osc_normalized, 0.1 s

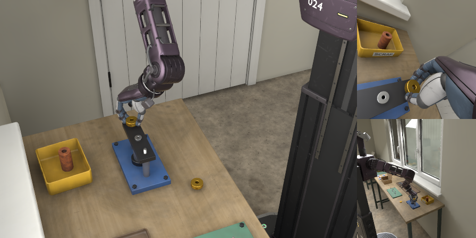R 366 -337 111, 0 1 -100, 33 -94 -1, 22, tips 14 22 104, 21 56 105, 6 57 105, -8 36 47, -18 35 42. Base. Camera 929 442 939, -51 -55 -65, -73 68 0

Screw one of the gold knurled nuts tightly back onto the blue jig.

[0.000, 0.003, 0.006, -0.002, 0.001, -0.125, 0.84, 0.000, 0.000, 0.000, 0.000, 0.000, 0.000, 0.000, 0.000, 0.000, 0.000, 0.000, 0.000, 0.000, 0.000, 0.000, 0.000, 0.000, 0.000]
